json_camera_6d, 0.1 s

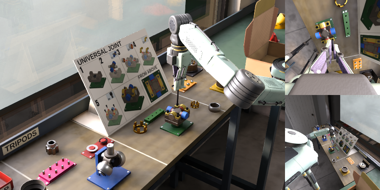R 137 -40 1521, 0 87 49, -60 -39 70, 4. Base. Camera 876, 0 -87 -49
{"arm": {"position": [0.137, -0.040, 1.521], "rotation": [-0.800, 0.292, -0.524, -0.600, -0.393, 0.697], "gripper": 0.004}, "base": [0.000, 0.000, 0.000]}

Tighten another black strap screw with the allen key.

{"arm": {"position": [0.136, -0.041, 1.523], "rotation": [-0.985, 0.083, -0.150, -0.171, -0.483, 0.859], "gripper": 0.000}, "base": [0.000, 0.000, 0.000]}
